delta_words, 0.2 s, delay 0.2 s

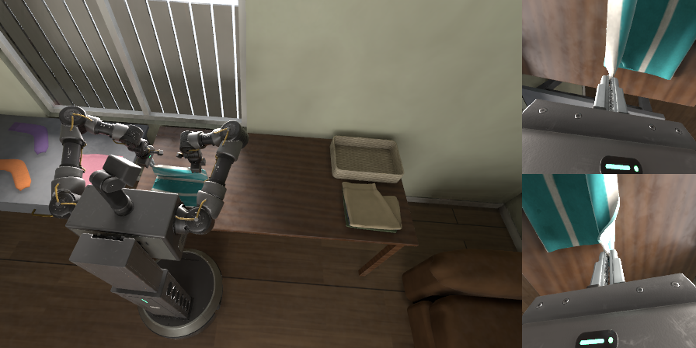R -291 1251 884, 2 98 18, -3 -18 98, 4. L -556 1250 912, 1 98 18, -19 18 -97, 4. Base. Camera 1408, 3 82 57, 100 -4 0

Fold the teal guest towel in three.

R left 4 down 22 near 45 tipaway 4 ccw 9 tipright 2 close 4 L left 4 down 23 near 45 tipaway 5 cw 9 tipleft 1 open 3 B500500500
